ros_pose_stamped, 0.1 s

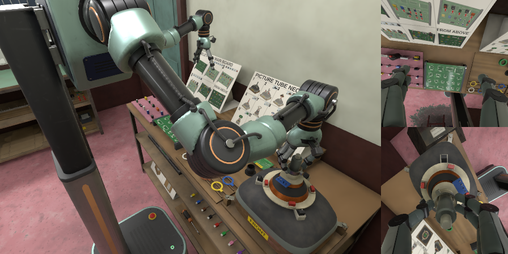R 436 -491 271, 0 0 -100, -84 54 0, 38, tips 0 -27 145, 12 28 147, -12 27 147. L 657 237 360, 0 0 -100, 0 -100 0, 126, tips 0 75 145, 12 -74 147, -12 -74 147. Base. Camera -95 -718 760, 46 69 -56, 81 -58 -4
right_pose: {position: {x: 0.4359, y: -0.4906, z: 0.2712}, orientation: {x: -0.481, y: 0.877, z: 0.000, w: 0.001}}
right_gripper: {position: 0.0376}
right_thumb: {thumb_x: 0.0000, thumb_y: -0.0275, thumb_z: 0.1453}
right_index: {index_x: 0.0115, index_y: 0.0276, index_z: 0.1473}
right_middle: {middle_x: -0.0115, middle_y: 0.0269, middle_z: 0.1466}
left_pose: {position: {x: 0.6565, y: 0.2365, z: 0.3604}, orientation: {x: -1.000, y: 0.000, z: 0.001, w: 0.001}}
left_gripper: {position: 0.1261}
left_thumb: {thumb_x: 0.0000, thumb_y: 0.0751, thumb_z: 0.1454}
left_index: {index_x: 0.0115, index_y: -0.0741, index_z: 0.1465}
left_middle: {middle_x: -0.0115, middle_y: -0.0741, middle_z: 0.1465}
base: {forward: 0.0000, left: 0.0000, turn_left: 0.000}

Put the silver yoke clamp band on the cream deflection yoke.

right_pose: {position: {x: 0.4336, y: -0.4908, z: 0.2598}, orientation: {x: -0.481, y: 0.877, z: 0.001, w: 0.001}}
right_gripper: {position: 0.0229}
right_thumb: {thumb_x: 0.0000, thumb_y: -0.0188, thumb_z: 0.1433}
right_index: {index_x: 0.0115, index_y: 0.0213, index_z: 0.1462}
right_middle: {middle_x: -0.0115, middle_y: 0.0199, middle_z: 0.1446}
left_pose: {position: {x: 0.6565, y: 0.2366, z: 0.3603}, orientation: {x: -1.000, y: 0.000, z: 0.001, w: 0.001}}
base: {forward: 0.0001, left: 0.0001, turn_left: 0.000}
